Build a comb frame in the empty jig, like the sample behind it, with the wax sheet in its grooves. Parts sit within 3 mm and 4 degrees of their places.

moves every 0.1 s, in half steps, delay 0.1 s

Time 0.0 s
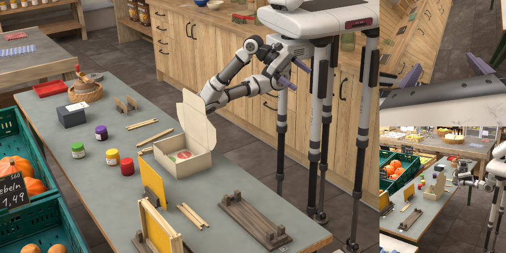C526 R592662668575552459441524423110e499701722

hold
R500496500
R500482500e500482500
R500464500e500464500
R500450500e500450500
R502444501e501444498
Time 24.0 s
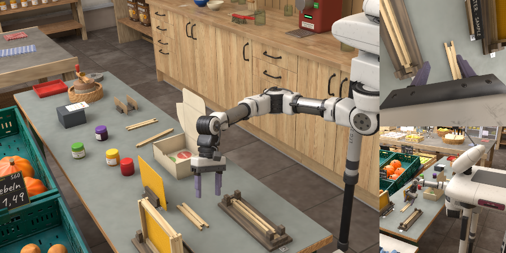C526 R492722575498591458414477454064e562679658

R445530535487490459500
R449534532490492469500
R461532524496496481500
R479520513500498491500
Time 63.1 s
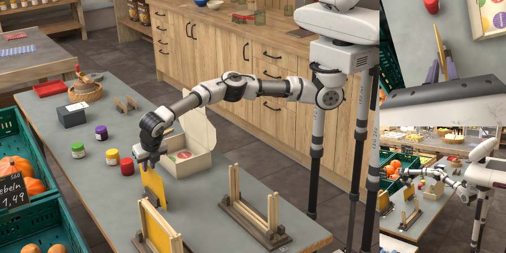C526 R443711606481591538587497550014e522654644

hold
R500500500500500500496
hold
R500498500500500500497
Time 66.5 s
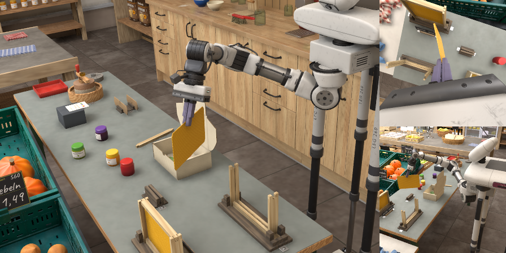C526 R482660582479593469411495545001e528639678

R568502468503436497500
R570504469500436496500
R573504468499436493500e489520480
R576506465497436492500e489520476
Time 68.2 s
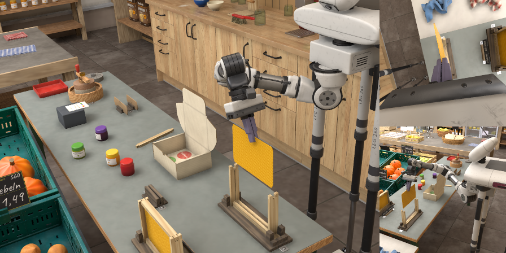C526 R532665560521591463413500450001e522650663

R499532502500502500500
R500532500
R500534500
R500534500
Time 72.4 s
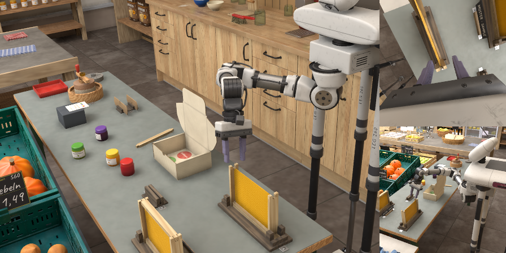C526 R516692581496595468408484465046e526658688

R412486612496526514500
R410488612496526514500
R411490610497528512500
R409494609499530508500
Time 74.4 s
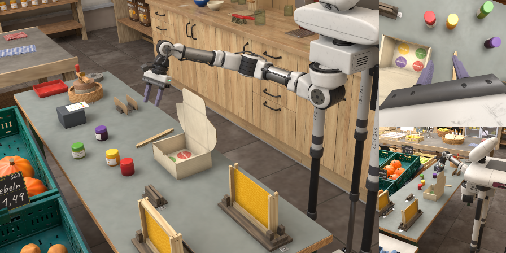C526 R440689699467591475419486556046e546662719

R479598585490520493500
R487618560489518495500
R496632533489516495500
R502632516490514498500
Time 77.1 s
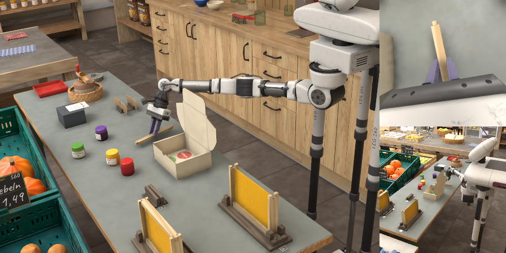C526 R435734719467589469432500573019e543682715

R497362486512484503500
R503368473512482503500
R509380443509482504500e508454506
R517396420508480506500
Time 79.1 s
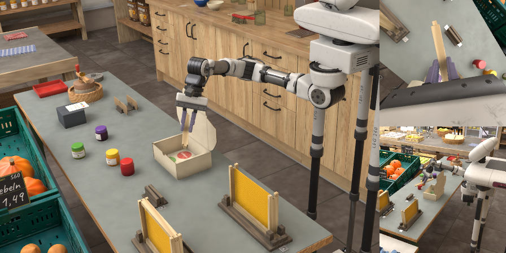C526 R480688625476590465404473497019e543665716

R593504390497470486500
R593506390498470484500
R591508389499470482500
R590510388500472480500
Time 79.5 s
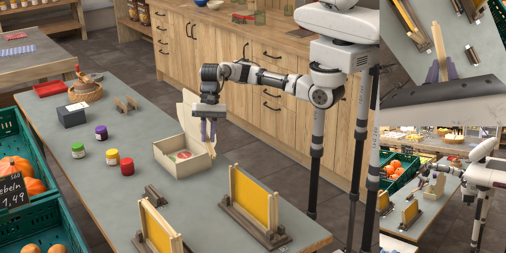C526 R499688603491591460404481478019e536664706

R588514388500474480500
R584516386499476482500
R582518385496476483500
R577518387496480485500
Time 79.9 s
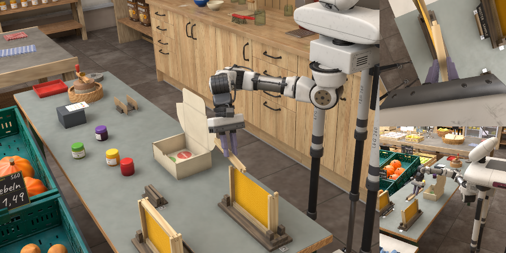C526 R517691580510591460408493460019e526664689

R565516406496486489500
R547514431498492495500
R525506463
R508502486
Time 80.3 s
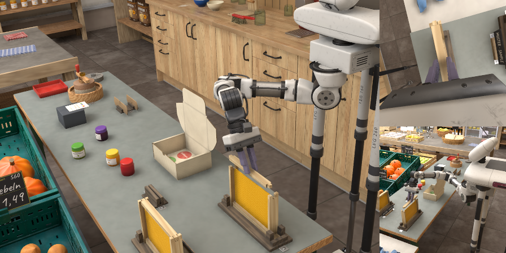C526 R531694561522589461413499451019e521666672

R500500500500500500500
R499500502
hold
hold
R498506504502500501500
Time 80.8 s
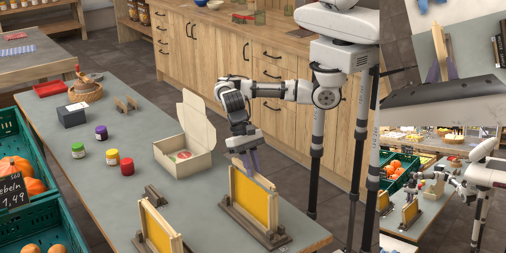C526 R532694560522589461413500450019e521666670

R496512505506500502500
R496516505506500502500
R499516502506500502500
R501512498
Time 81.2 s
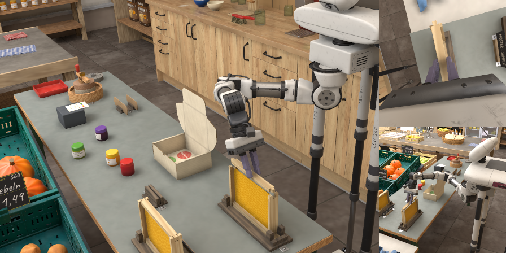C526 R531696560521590463413500450019e521666670

R502508494
R502506494
R503504497
R503504499498500499500
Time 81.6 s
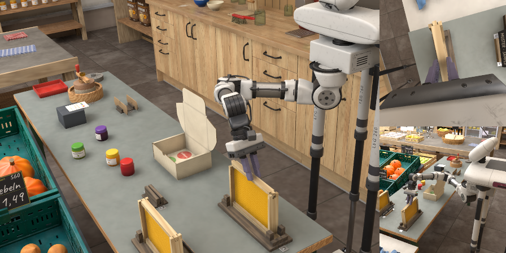C526 R531698560521591464413500450019e521666669

R501504498496500498500
R500508500494500498500
R499508502494500498500
R498510504
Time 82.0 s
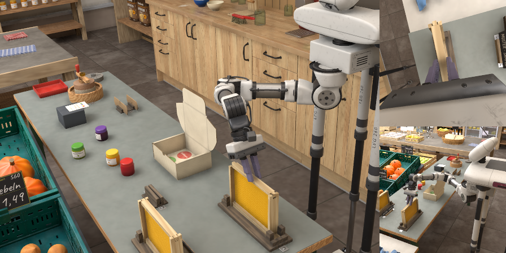C526 R532699559522590462413500450019e521668670

R497508503496500498500
R499506502
hold
hold
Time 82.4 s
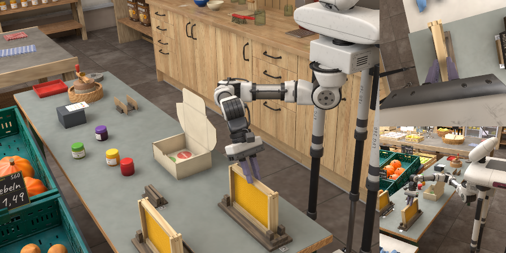C526 R531701560523589460413500450019e521670672

hold
R500500500500500500524
hold
hold
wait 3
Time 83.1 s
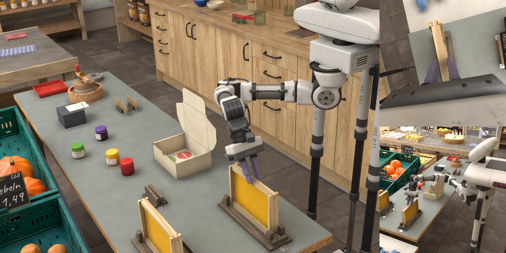C526 R532701560522589460413499450030e521670672

hold
hold
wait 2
R500468500500500500517
R503436503
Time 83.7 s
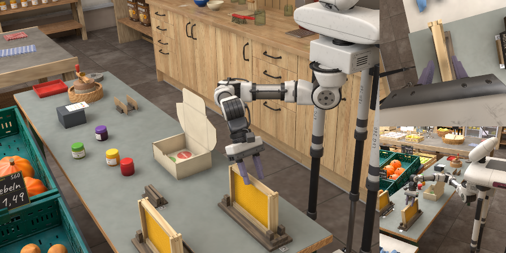C526 R532701560523589460413500450043e521670672

R518414519
R532416536
R536430542
R530450537
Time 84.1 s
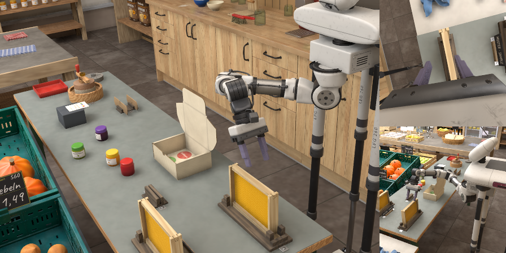C526 R536685565522589460413499450060e522663673

R519474521
hold
hold
hold
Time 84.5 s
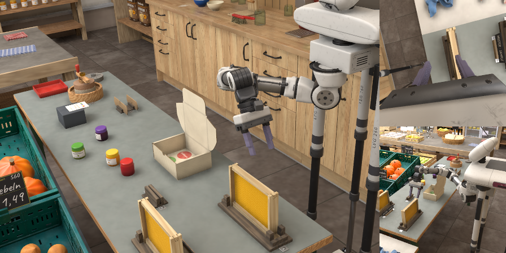C526 R539680568522589460413499450060e523659677

hold
hold
hold
hold
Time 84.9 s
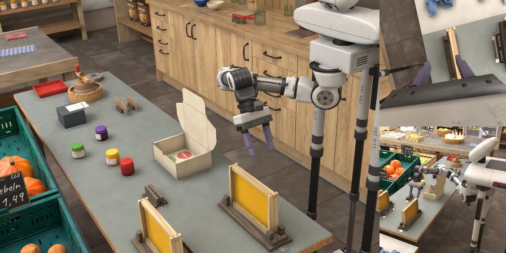C526 R539680568523589460413499450060e523659677

hold
hold
hold
hold
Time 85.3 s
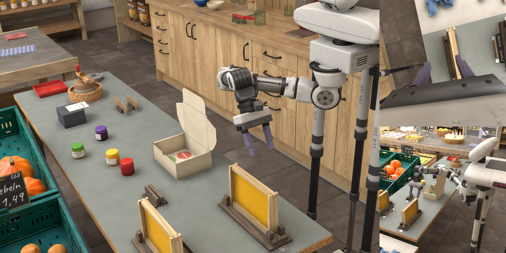C526 R539680568523589460413499450060e523659677

done
